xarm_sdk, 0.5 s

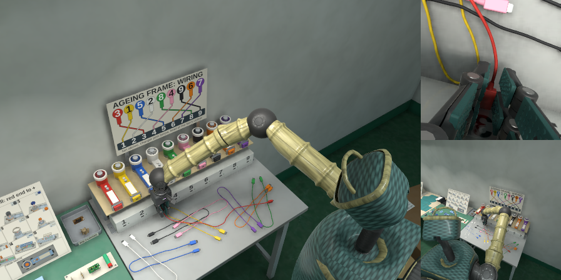R 839 84 48, 3 -1 -100, 20 98 0, 15. Camera -10 711 1464, 49 -54 -68, -73 -69 2
arm.set_servo_cartesian([839.1, 84.3, 48.5, -179.8, 2.0, 168.2])
arm.set_gripper_position(113)

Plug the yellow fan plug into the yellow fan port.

arm.set_servo_cartesian([836.5, 85.0, 53.2, -179.5, 1.6, 168.2])
arm.set_gripper_position(220)
